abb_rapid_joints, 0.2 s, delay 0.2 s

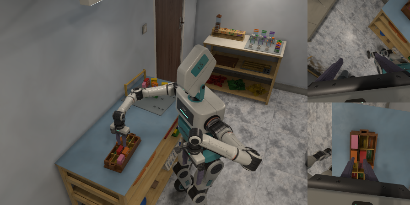R joints 80 29 -76 80 -101 96 12, 541 -162 143, 1 0 -100, 61 -80 1, 35. L joints 156 75 -123 108 -64 115 -146, 330 399 376, 0 0 -100, 0 -100 0, 128. Torso joints 390. Base. Camera 830 1096 1481, -31 -73 -61, -91 41 -2
T_ROB_R: MoveAbsJ [79.7,28.9,-76.2,79.5,-100.9,96.5,11.5], vmax, fine, tool0;
T_ROB_R: g_MoveTo 35.0;
T_ROB_L: MoveAbsJ [156.2,74.9,-122.6,108.3,-64.2,115.2,-145.5], vmax, fine, tool0;
T_ROB_L: g_MoveTo 128.0;
Set_torso [390.4];
Set_base [0.0,0.0,0.0];

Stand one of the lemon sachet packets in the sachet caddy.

T_ROB_R: MoveAbsJ [76.9,47.1,-73.6,95.9,-98.0,97.8,17.1], vmax, fine, tool0;
T_ROB_R: g_MoveTo 41.0;
